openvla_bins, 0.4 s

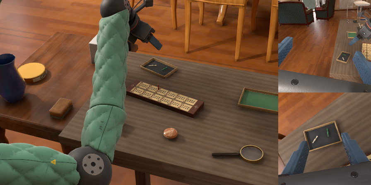R 37 -162 1475, 51 37 78, 67 40 -62, 60. L -285 -423 1565, 98 12 -15, -18 80 -57, 110. Camera 875, -6 -81 -59

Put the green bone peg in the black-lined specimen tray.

done
